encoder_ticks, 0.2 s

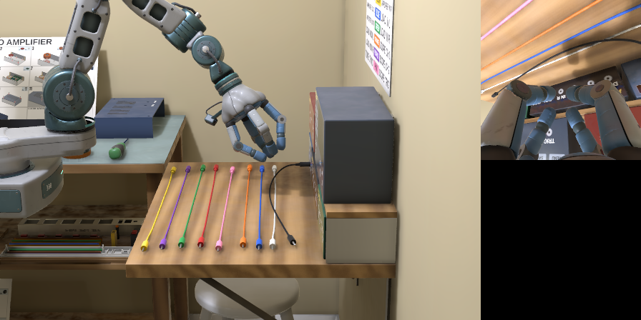R joints -19 2 13 122 25 15 -12, 668 36 110, 53 -28 -80, 84 33 44, 29, tips 0 -24 158, 24 0 158, 0 24 158, -24 0 158. Torso joints 552. Base. Camera 670 -1697 604, -4 96 -29, 100 3 -2
1837,2076,2193,3440,2338,2217,1909,29,0,-24,158,24,0,158,0,24,158,-24,0,158,552,0,0,2048

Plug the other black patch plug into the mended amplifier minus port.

1855,2103,2216,3413,2377,2240,1951,29,0,-25,158,24,0,157,0,25,158,-25,0,158,552,0,0,2048
